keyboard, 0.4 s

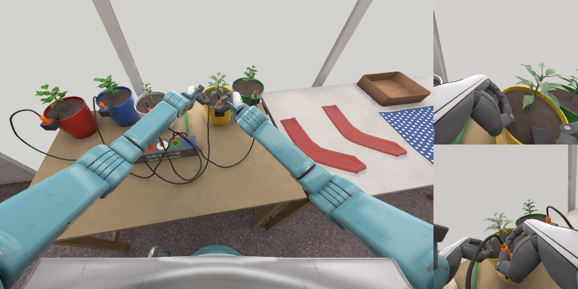R 4 425 509, -73 52 44, 49 -4 87, 3, tips 19 34 106, 19 58 108, 6 45 62. L -40 465 586, 68 64 36, 46 1 -89, 0, tips 19 -40 106, 20 -49 107, 6 -46 63. Base. Head 0 54. Camera 593, 0 81 59, 100 0 0

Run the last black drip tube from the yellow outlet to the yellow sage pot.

R> f4 i1 q5 x3 thumb 0 6 -3 index 1 -5 -3
